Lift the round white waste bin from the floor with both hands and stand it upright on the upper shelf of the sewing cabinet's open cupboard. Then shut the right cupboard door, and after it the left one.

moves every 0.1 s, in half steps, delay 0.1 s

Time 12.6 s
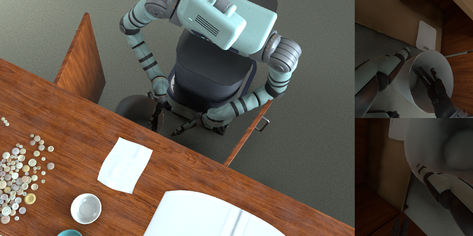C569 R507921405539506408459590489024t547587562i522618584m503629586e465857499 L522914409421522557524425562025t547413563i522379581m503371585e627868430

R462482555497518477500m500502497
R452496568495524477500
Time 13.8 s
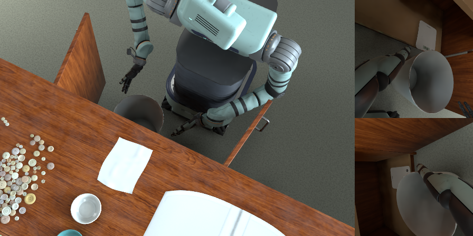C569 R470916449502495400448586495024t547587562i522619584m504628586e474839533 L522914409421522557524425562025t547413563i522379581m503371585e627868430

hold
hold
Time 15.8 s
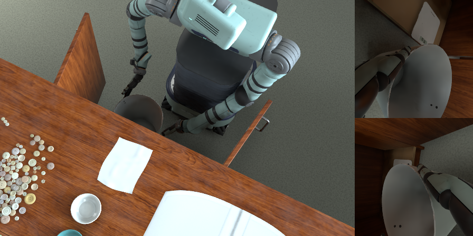C569 R475938445522490403439576479028t547587562i524621581m508634579e477857513 L499937410413499550527415546029t547413563i524378579m508366578e594868419

R505494493496496497500i497500499m495495506 Li497502502m495507510
Ri497500499m495494507 Li497503503m495509511
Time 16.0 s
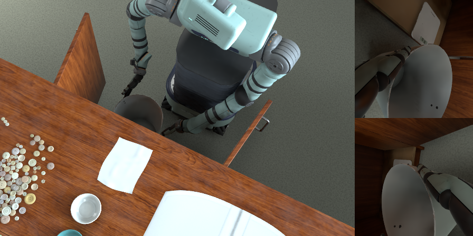C569 R475938445522490403439576479028t547587562i524621581m508634579e477857513 L499937410413499549527415546029t547413563i524378579m508366579e594868419

R507488491494496499500i497500499m494494508 L499486508503504506500m494510512
R512478488492496503500i497500498m493493509 L503476506501504508500i497502503m494510512e515502496
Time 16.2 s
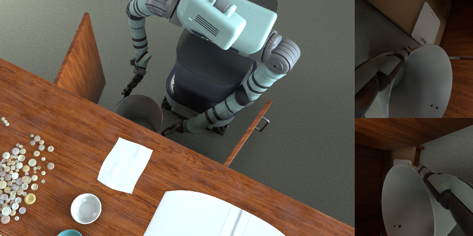C569 R475938445522490403438576478028t547587562i523621581m507634579e477857513 L499937410413499549527416546029t547413563i523378579m507366579e595869420

R516464484489496507500i497497501m493492510 L508460503496504512500i497502503m493510512
R521450483484494510500i498498500m494490512 L514446500494502517500m494511513
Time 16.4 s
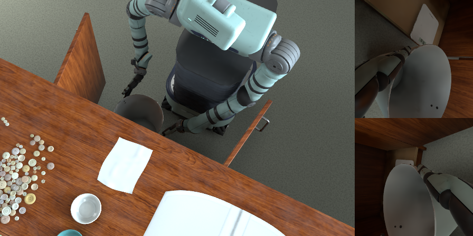C569 R477935444523489403436573477029t547587562i522623579m504635578e478856515 L500934410413499550529417549029t547413563i522377579m504366579e599869419

R525436481482492514500m495489513 L520430499489502521500i499504505m495512514
R527424478479492517500m496488514 L524418499487502522500i500505505m497513514
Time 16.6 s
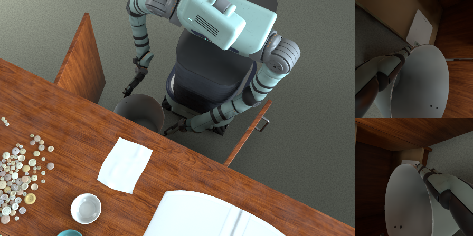C569 R478931444524487404433570474029t547587562i521622579m503635577e478855516 L502930409413497549532421552029t547413563i521377579m502366578e602870420

R530410476477492521500m497487515 L530406500484500526500i500505505m498514515
R530402474475490523500i500498503m497486516 L532398500480500529500i501505505m498514515
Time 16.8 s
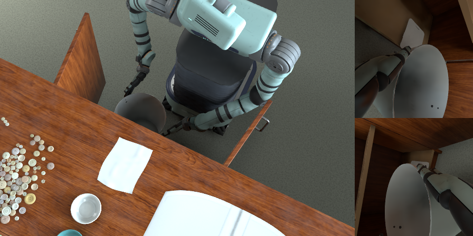C569 R481920441528483405427560468029t547587562i521622578m502635577e478851522 L507919407412494548537429560027t547413563i521379581m502367581e615870423

R530398474472488524500m498485517 L530394500478500529500i501504505m499513514
R530398476470488524500m499484518 L530394500480500529500i501505505m500513514
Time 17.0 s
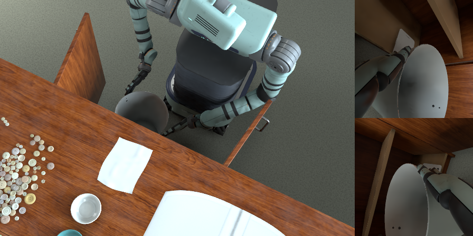C569 R484910439532479408422550462029t547587562i522622579m501634578e477848525 L511908406412492547542439567027t547413563i522380581m501368581e622869427

R530398476470486524500i500497503m499484518 L530394502480500529500i500504504m500514515
R530396476471486522500i500498503m499483518 L528392504478498529500i500503503m500515515
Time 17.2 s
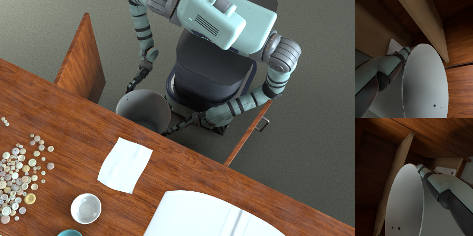C569 R487899437537475411419539456028t547587562i522621579m502634579e476846527 L515898405412488546545449573026t547413563i523380582m502368582e627868431

R530396476471486522500i500498503m499483519 L528394504476498529500i499503504m500516516
R530396474471484522500i500498503m500482519 L528396504476498529500m501516516
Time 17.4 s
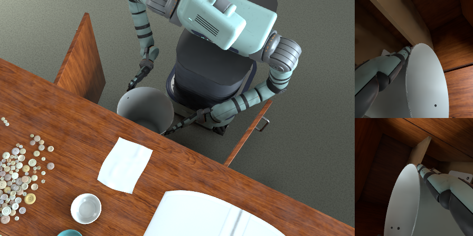C569 R489889436542471414418528451028t547587562i523621580m502633580e475843529 L519887405412486544546461580026t547413563i523380582m502369582e631867437

R530398474470484524500i500499501m500480520 L528396502474498527500i498503503m501517516
R528400474471484522500i499499502m499480520 L526398502474498527500i498502503m502517516e515490526
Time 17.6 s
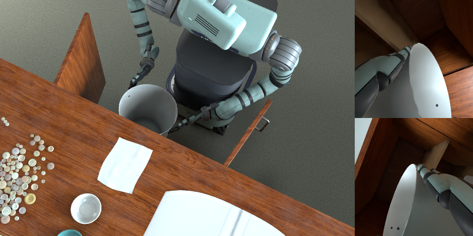C569 R492878433548468418417515446027t547587562i523620581m504632581e473841530 L522876404411484543546473585026t547413563i523380582m502369583e633865443

R528406474473484518500m498480519 L524406501476500525500m502518516e515492510
R528416474475484517500i499499502m497480519 L520416501479500521500m502518516e507494511
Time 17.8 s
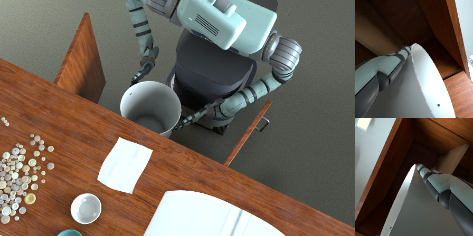C569 R494869431553465423418504443027t547587562i523621581m505632582e471840530 L526867403411482542544485588026t547413563i523380582m503370584e636863445

R523426477478486515500i499498502m497479519 L518426502481502520500i498505505e498498512
R523434479480486513500 L514434504483502518500i498506505m501519516e497500510
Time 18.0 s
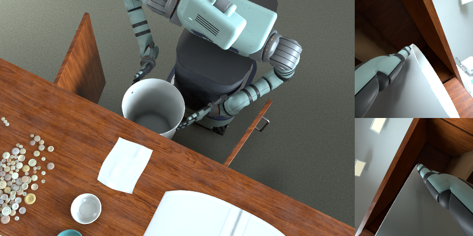C569 R496861429556463426419495441026t547587562i522620582m505631583e469840529 L529860402411480540542494590025t547413563i522380583m504370584e636862448

R521444479484486512500m496479518 L510444501486504514500i499502501m500519516e496502501
R519454480486486510500m496479518 L508454503486506512500i499500499m500518516e495502495
